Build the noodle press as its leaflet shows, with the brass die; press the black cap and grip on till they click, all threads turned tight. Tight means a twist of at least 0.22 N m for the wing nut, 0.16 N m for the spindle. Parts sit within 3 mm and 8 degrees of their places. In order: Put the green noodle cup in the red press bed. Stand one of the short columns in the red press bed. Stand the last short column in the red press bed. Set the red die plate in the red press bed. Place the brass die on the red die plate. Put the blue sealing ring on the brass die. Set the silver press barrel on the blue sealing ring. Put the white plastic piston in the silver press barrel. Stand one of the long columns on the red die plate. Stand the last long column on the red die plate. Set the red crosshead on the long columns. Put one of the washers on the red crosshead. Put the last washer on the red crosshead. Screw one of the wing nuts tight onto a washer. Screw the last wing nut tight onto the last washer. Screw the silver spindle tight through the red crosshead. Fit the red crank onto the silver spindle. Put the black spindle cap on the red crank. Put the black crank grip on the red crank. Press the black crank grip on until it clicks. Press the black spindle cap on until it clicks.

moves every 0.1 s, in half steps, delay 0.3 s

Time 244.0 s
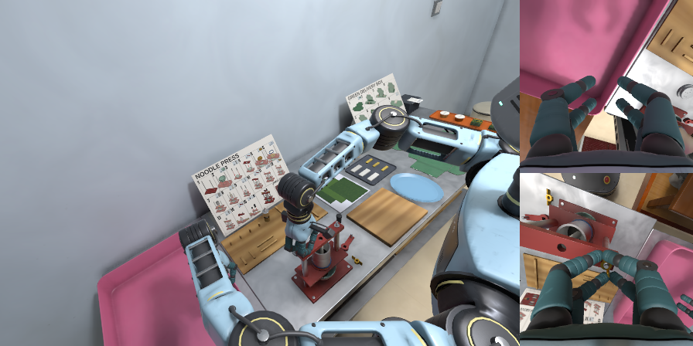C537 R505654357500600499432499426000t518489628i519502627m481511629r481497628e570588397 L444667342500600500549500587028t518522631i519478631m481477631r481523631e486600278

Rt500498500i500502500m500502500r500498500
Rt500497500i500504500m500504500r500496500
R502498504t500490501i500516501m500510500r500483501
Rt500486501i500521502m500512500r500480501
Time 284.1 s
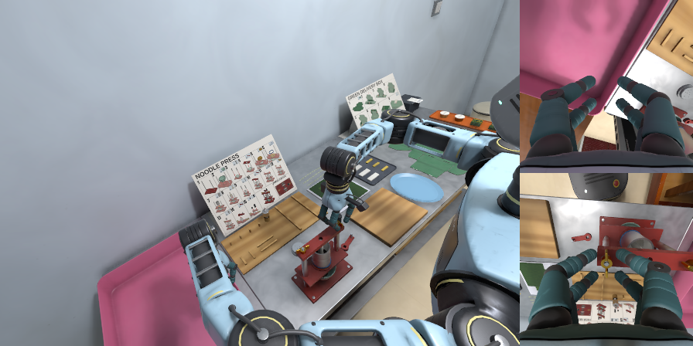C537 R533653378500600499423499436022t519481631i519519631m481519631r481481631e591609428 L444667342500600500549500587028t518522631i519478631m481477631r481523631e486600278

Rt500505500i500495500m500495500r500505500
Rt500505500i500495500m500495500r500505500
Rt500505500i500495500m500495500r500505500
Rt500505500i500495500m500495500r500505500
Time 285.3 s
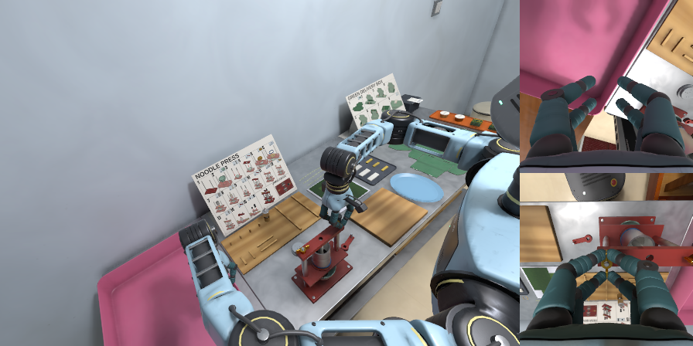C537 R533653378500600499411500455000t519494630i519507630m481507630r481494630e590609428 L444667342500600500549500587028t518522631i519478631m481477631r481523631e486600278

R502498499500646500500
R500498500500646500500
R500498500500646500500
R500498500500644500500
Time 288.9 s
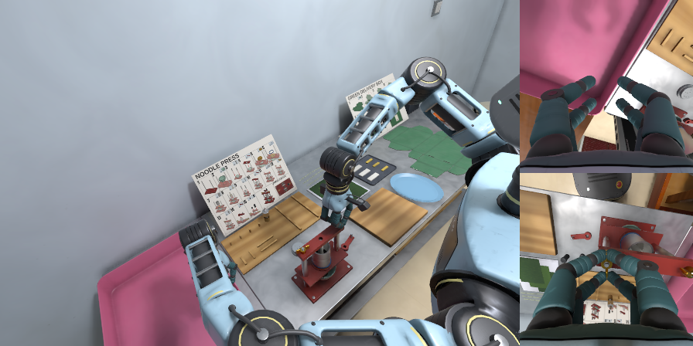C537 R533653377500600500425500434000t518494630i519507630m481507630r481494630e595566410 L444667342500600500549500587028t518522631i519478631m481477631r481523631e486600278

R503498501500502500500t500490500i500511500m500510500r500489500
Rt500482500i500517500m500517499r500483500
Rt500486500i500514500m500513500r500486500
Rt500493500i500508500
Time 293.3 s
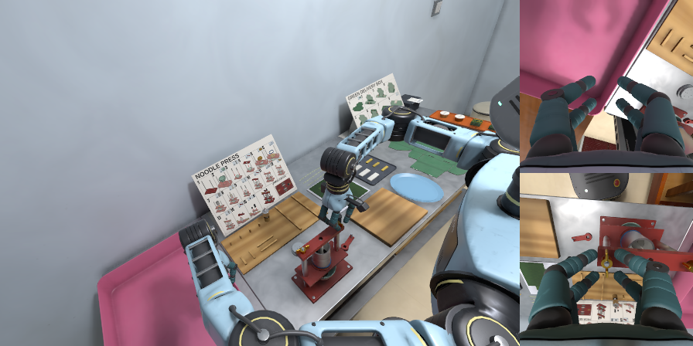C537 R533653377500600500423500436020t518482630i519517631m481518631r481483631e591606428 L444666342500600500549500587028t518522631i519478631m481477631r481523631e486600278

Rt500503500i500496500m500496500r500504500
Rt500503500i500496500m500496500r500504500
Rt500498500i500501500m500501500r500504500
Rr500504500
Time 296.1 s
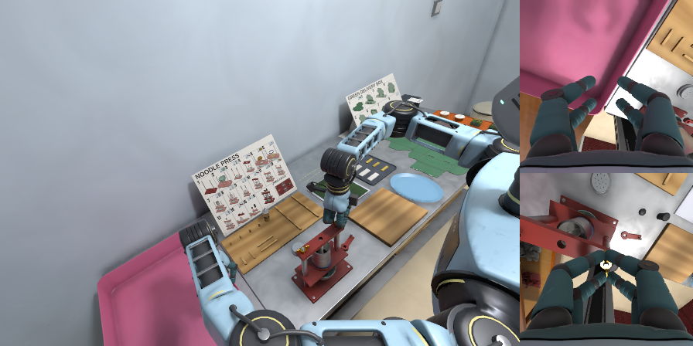C537 R534653377500600500570500571000t518492627i519505628m481508629r481495629e591602427 L445666342500600500549500587028t518522631i519478631m481477631r481523631e486600278

R501498502502646499500
R501498502502646499500
R502498504500644500500
R502498504501644502500
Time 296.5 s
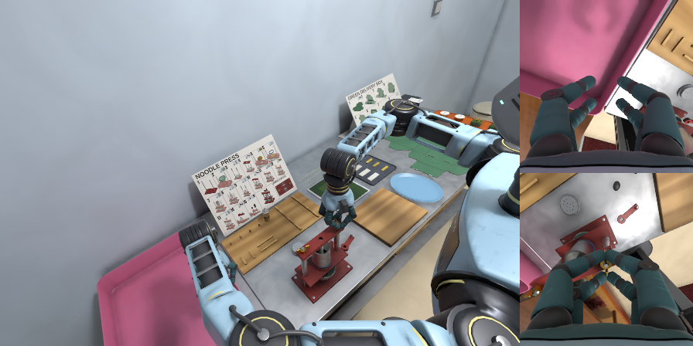C537 R534653377500600500600500496000t518492627i519505628m481508629r481495629e591600427 L444667342500600500549500587028t518522631i519478631m481477631r481523631e486600278

R503498503500644500500t501524485i500463466r500541460
R503498503502646499500
R503498503500646500500
R503498503500646500500
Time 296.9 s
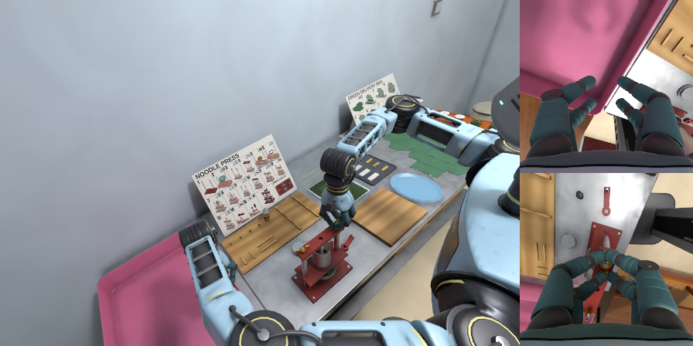C537 R533653377500600500564500423000t518492627i519505628m481508629r481495629e592598427 L444667342500600500549500587028t518522631i519478631m481477631r481523631e486600278

R503498503500640500500
R503498503500616500500
R504498500500588500500e502460488
R507500495499564498500e506386456
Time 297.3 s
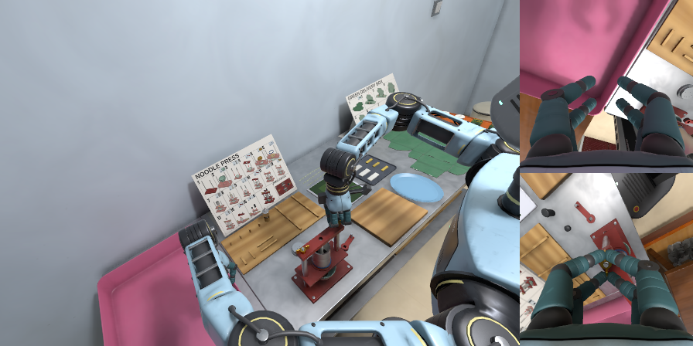C537 R533653377500600499486499401000t519492627i519505628m481508629r481495629e592595427 L444667342500600500549500587028t518522631i519478631m481477631r481523631e486600278

R506500498499556498500e512326413
R506498498499554498500t500522487i500465471m500462468r500539465e514316382
R504498500501546502500t500510495i500482489m500480488r500521487e512368393
R503498503501532502500t500499500i500501500m500501500r500499500
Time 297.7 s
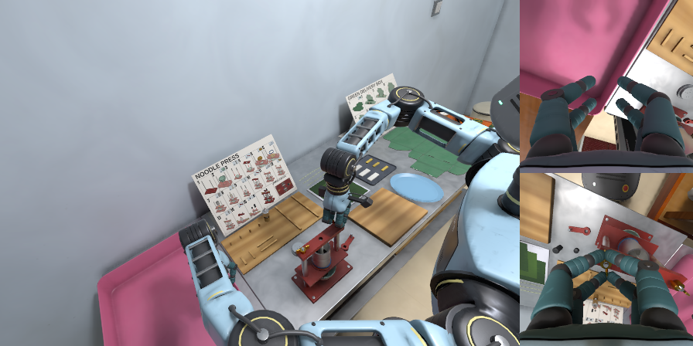C537 R533654377500600499439500421000t519492627i519505628m481507629r481495629e593580421 L444667342500600500549500587028t518522631i519478631m481477631r481523631e486600278

Rt500498500i500503500m500503500r500497500
Rt500496500i500504500m500504500r500496500
Rt500487501i500515501m500513500r500484500
Rt500484503i500517502m500516501r500484501
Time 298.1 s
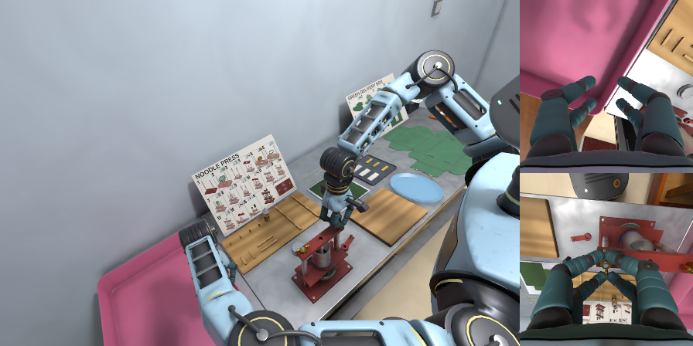C537 R533653377500600500422499438000t519490628i519506629m481509629r481493630e595564408 L444667342500600500549500587028t518522631i519478631m481477631r481523631e486600278

R504498498t500491502i500514502m500512501
Rt500497502m500506501
hold
hold
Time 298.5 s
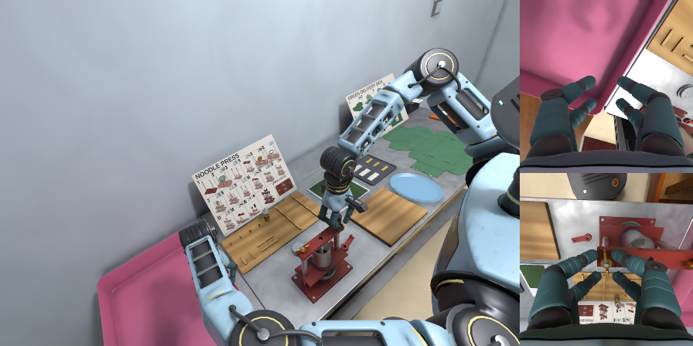C537 R533653378500600499421499439028t519476630i519520630m481522630r481479630e595564408 L444667342500600500549500587028t518522631i519478631m481477631r481523631e486600278

R503500501500466500500
R504500500500420500500
R504498500500380500500t500499500
R504500500500362500500
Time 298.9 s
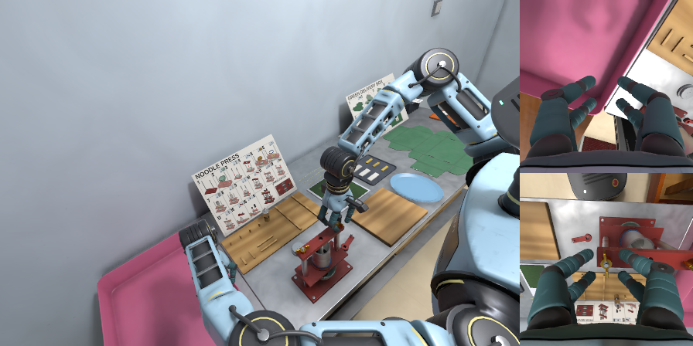C537 R533653377500600499421500438033t519476631i519524631m481525631r481476631e595564408 L444667342500600500549500587028t518522631i519478631m481477631r481523631e486600278

R504498500500356500500e495534530
R504500498500354500500
R504498498500352500500
R502500499500352500500
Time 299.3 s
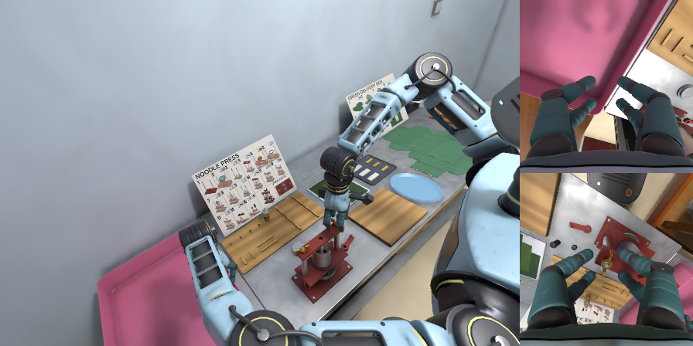C537 R534653377500600499475500403034t519475631i519524631m481525631r481476631e595569414 L444667342500600500549500587028t518522631i519478631m481477631r481523631e486600278

R503500501498354501500
R503500501498354501500
R504500500498354501500
R504498500501354502500e495528515
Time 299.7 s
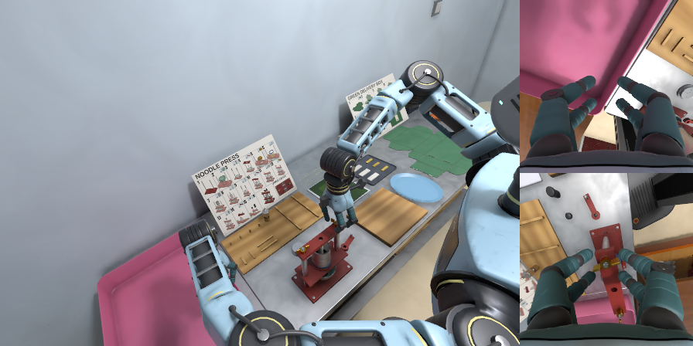C537 R534653377501600500557499418034t519475631i519524631m481525631r481476631e594575418 L444667342500600500549500587028t518522631i519478631m481477631r481523631e486600278

R504498498501354502500
R502498499501354502500
R502500499500354500500
R503500501500352500500e496528510
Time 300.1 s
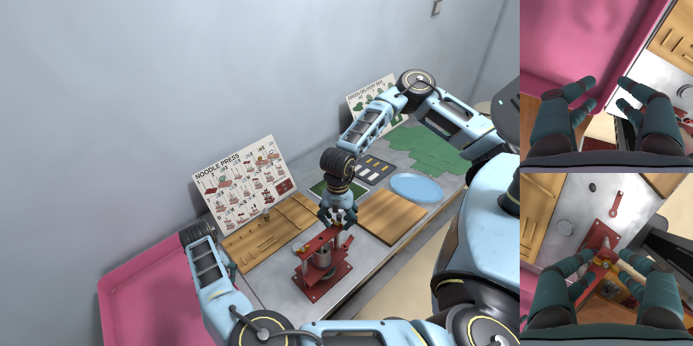C537 R534653377501600500599499487034t519475631i519524631m481525631r481476631e593580422 L444667342500600500549500587028t518522631i519478631m481477631r481523631e486600278

R503500501500352500500
R504500500498352501500
R504500500500354500500
R504500500500354500500e499522509
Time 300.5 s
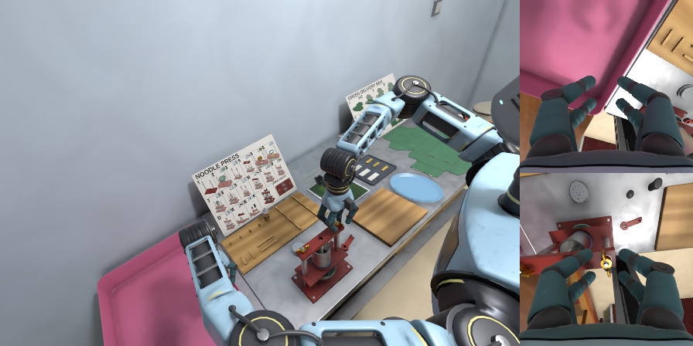C537 R533653377500600501575499566034t519475631i519524631m481525631r481476631e593585424 L444667342500600500549500587028t518522631i519478631m481477631r481523631e486600278

R503500501500354500500
R502498499498354501500
R502498499498354501500
R503498501500354500500e498520505
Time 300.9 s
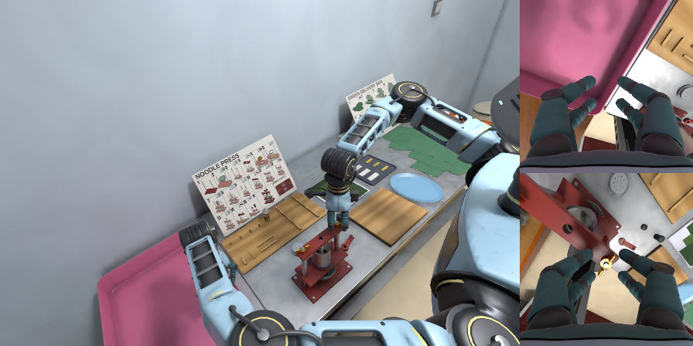C537 R534653377500600501500499600034t519475631i519524631m481525631r481476631e593589425 L444667342500600500549500587028t518522631i519478631m481477631r481523631e486600278

R504500500500352500500
R504500500500352500500
R502500499500352500500
R503500501500354500500e496514502
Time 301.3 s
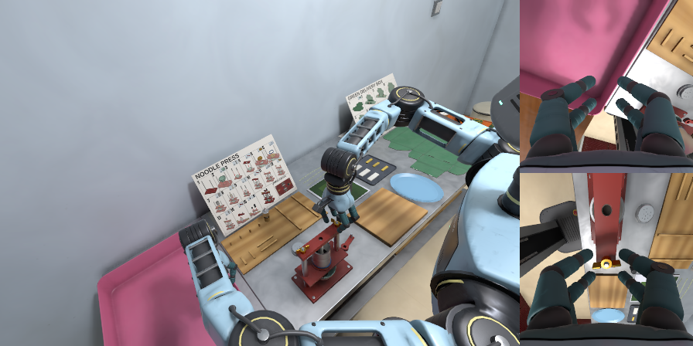C537 R534653377500600500425500566034t519475631i519524631m481525631r481476631e592593426 L444667342500600500549500587028t518522631i519478631m481477631r481523631e486600278

R503500501500374500500
R503500501500400500500
R504498498500424500500
R504498498500434500500
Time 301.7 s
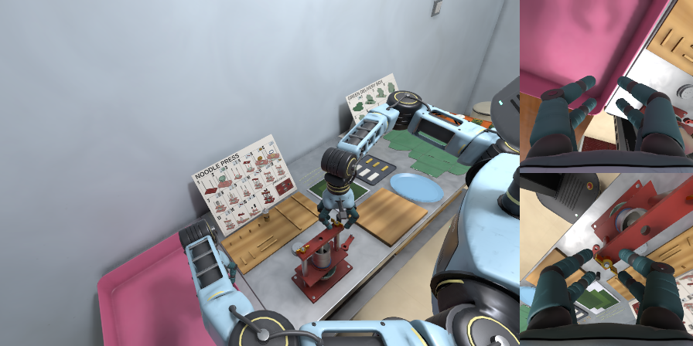C537 R534653377500600500401500488034t519475631i519524631m481525631r481476631e592595427 L444667342500600500549500587028t518522631i519478631m481477631r481523631e486600278

R504498498500448500500t500505500i500496500m500496500r500504500e489574505
R503500501500468500500e489588505
Rt500505500i500496500m500496500
Rt500505500i500496500m500496500r500504500
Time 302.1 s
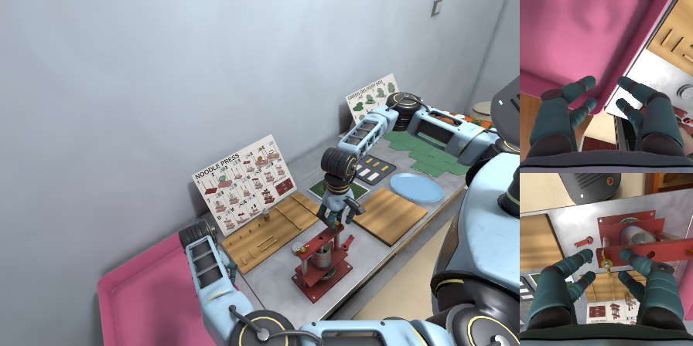C537 R534653377500600500417500444034t519475631i519524631m481525631r481476631e592599427 L444667342500600500549500587028t518522631i519478631m481477631r481523631e486600278

Rt500505500i500496500m500496500r500504500
Rt500505500i500496500m500496500
Rt500505500i500496500m500496500r500504500
Rt500505500i500496500m500496500r500504500
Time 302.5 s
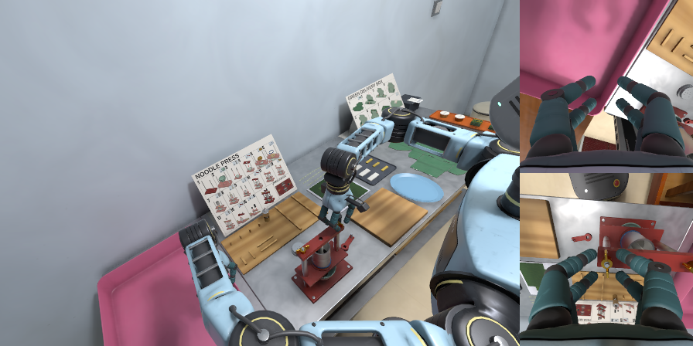C537 R534653377500600500423500436022t519481631i519520631m481520631r481481631e591608428 L444667342500600500549500587028t518522631i519478631m481477631r481523631e486600278

Rt500505500i500496500m500496500
Rt500505500i500496500m500496500r500504500
Rt500505500i500496500m500496500r500504500
Rt500505500i500496501m500496501
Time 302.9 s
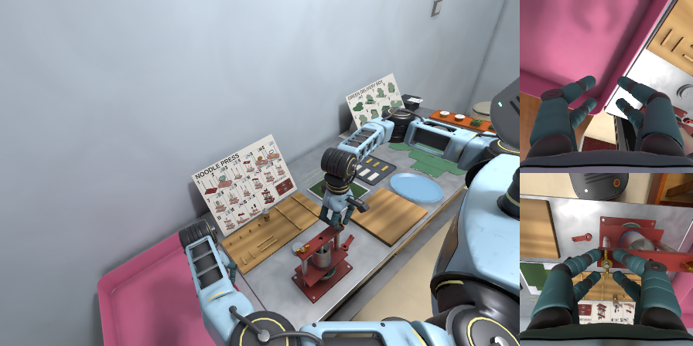C537 R534653377500600500423500437011t519488631i519515631m481516631r481485631e591608428 L444667342500600500549500587028t518522631i519478631m481477631r481523631e486600278

Rt500500499i500496500m500496500r500504500
Rt500499499i500496500m500495500r500504500
R502498499500504500500i500495500m500499500
R502498499500530500500i500500499r500504501
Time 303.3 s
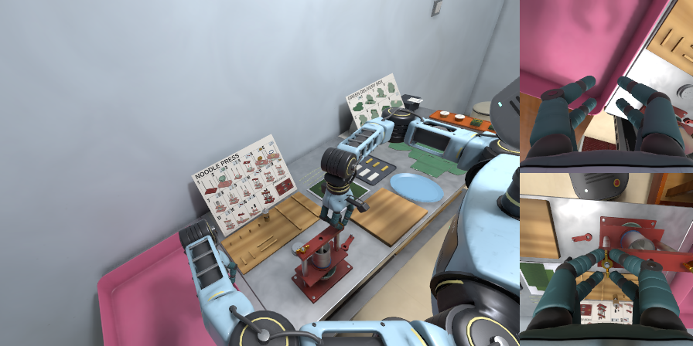C537 R534653377500600500423500437003t519492632i519511631m481512631r481489631e591607428 L445667342500600500549500587028t518522631i519478631m481477631r481523631e486600278

R503498501500574500500i500501500r500504501
R503500501500612500500t500506498i500490496m500490496r500508497
R502500499501636502500t500520490i500471483m500470482r500526483
R502500499501642502500t500530479i500459465m500456463r500538465
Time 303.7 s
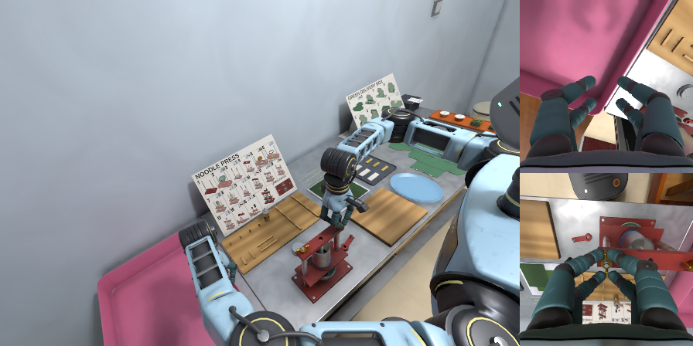C537 R533653377500600500418500443003t519489631i519508631m481511632r481492631e591607427 L444667342500600500549500587028t518522631i519478631m481477631r481523631e486600278

R502498499501644502500t500532476i500457459m500454457r500541458
R503498501500644500500m500456458r500541459
R502498499500646500500
R502498499500646500500
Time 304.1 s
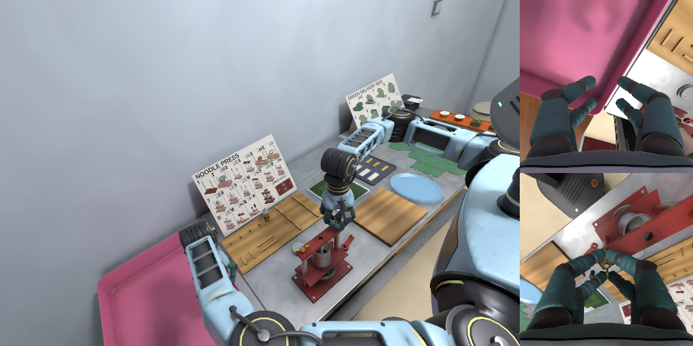C537 R533653377500600500401500515000t519492630i519505630m481508631r481495630e591607427 L444667342500600500549500587028t518522631i519478631m481477631r481523631e486601278

R503498501501646502500t500530478
R503498501501644502500
R503498501500644500500
R503498501500644500500
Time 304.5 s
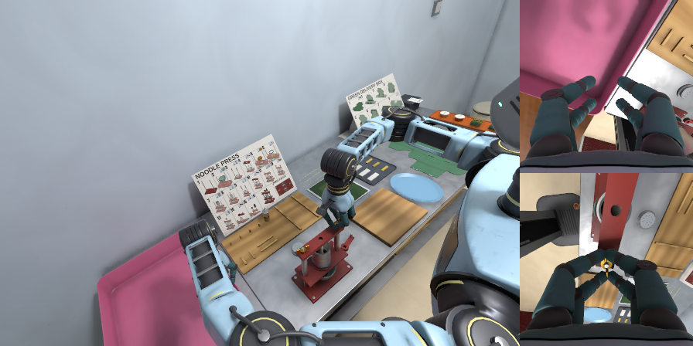C537 R534653377500600500445500584000t519492630i519505630m481508631r481495630e591606427 L444666342500600500549500587028t518522631i519478631m481477631r481523631e486600278

R503498501500646500500
R503498501500646500500
R503498501500646500500
R503498501500644500500
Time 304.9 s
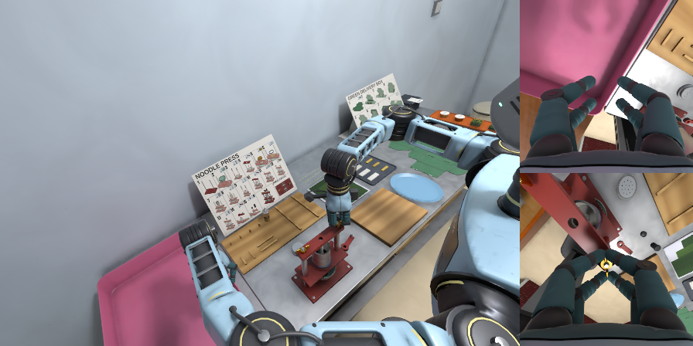C537 R534653377500600500525500597000t518492630i519505630m481508631r481495630e591605427 L444667342500600500549500587028t518522631i519478631m481477631r481523631e486600278

R503498501500644500500
R503498501500644500500
R503498501500646500500
R503498501502646499500
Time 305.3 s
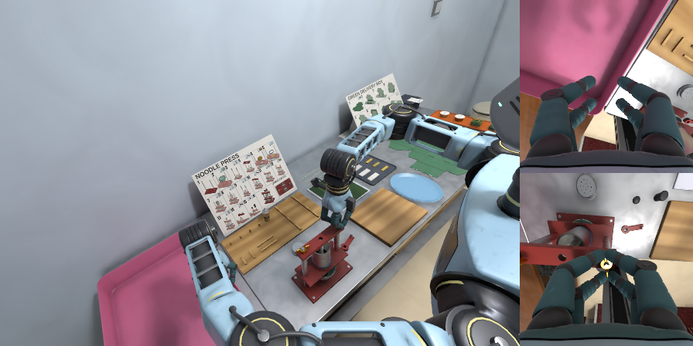C537 R533654377500600500588500547000t518492630i519505630m481508631r481495630e591604427 L444667342500600500549500587028t518522631i519478631m481477631r481523631e486600278

R503498501502646499500
R503498501500644500500
R503498501500644500500
R503498501500644500500
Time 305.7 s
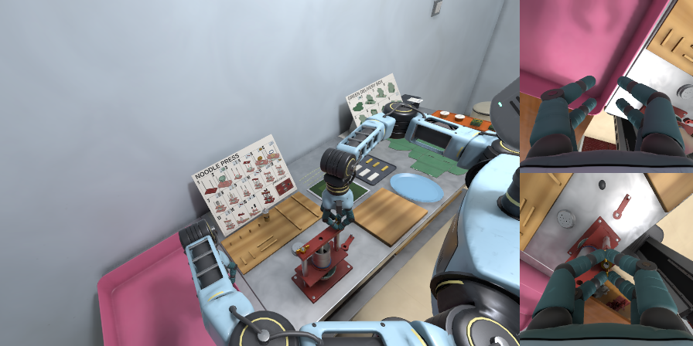C537 R533654377501600500594499465000t518492630i519505630m481508631r481495630e591603427 L444667342500600500549500587028t518522631i519478631m481477631r481523631e486600278

R503498501500646500500
R503498501500646500500e502482499
R504498500500646500500
R503498501500628500500
